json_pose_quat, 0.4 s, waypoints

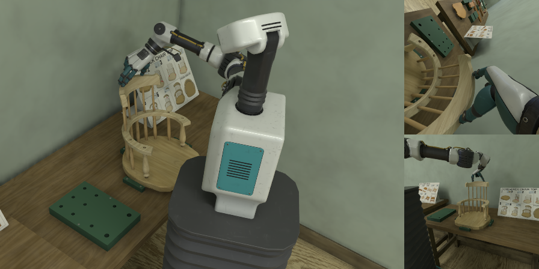R 447 -565 365, 36 -14 -92, 44 90 3, 96, tips 11 -13 122, 21 107 124, 6 106 125, -10 40 66, -21 39 59. Base. Camera 20 885 1244, 7 -80 -60, -98 -17 12
{"arm": {"position": [0.447, -0.565, 0.365], "rotation": [0.193, 0.223, 0.955, -0.027], "gripper": 0.096, "thumb": [0.011, -0.013, 0.122], "index": [0.021, 0.107, 0.124], "middle": [0.006, 0.106, 0.125], "ring": [-0.010, 0.040, 0.066], "little": [-0.021, 0.039, 0.059]}, "base": [0.000, 0.000, 0.000]}

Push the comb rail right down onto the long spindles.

{"arm": {"position": [0.444, -0.565, 0.350], "rotation": [0.189, 0.222, 0.956, -0.028], "gripper": 0.091, "thumb": [0.019, -0.011, 0.123], "index": [0.024, 0.105, 0.124], "middle": [0.006, 0.106, 0.126], "ring": [-0.010, 0.040, 0.065], "little": [-0.021, 0.039, 0.060]}}
